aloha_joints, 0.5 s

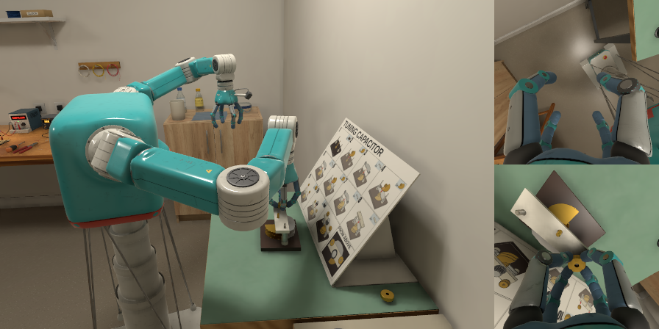R joints 63 63 -49 111 -94 100 166, 437 -279 926, 0 -1 -100, 30 95 -1, 19, tips 0 -16 122, 17 0 122, 0 16 122, -16 0 122. L joints 97 57 -66 111 -72 97 -3, 400 162 1049, 0 0 -100, 17 -98 0, 80, tips 0 46 123, 47 0 124, 0 -47 124, -47 0 124. Torso joints 399. Base. Camera 123 -1006 1376, 26 88 -39, 95 -30 -3
[1.690, 0.989, -1.152, 1.937, -1.259, 1.687, -0.055, 0.63, 0.000, 0.046, 0.123, 0.047, 0.000, 0.124, 0.000, -0.047, 0.124, -0.047, 0.000, 0.124, 1.100, 1.098, -0.859, 1.931, -1.638, 1.744, 2.893, 0.15, 0.000, -0.016, 0.122, 0.017, 0.000, 0.122, 0.000, 0.016, 0.122, -0.016, 0.000, 0.122, 0.399, 0.000, 0.000, 0.000]

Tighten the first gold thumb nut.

[1.690, 0.989, -1.153, 1.936, -1.259, 1.687, -0.055, 0.64, 0.000, 0.046, 0.123, 0.047, 0.000, 0.124, 0.000, -0.047, 0.124, -0.047, 0.000, 0.124, 1.112, 1.105, -0.861, 1.931, -1.626, 1.746, 2.539, 0.23, 0.000, -0.022, 0.122, 0.023, 0.000, 0.122, 0.000, 0.022, 0.123, -0.021, 0.000, 0.123, 0.399, 0.000, 0.000, 0.000]
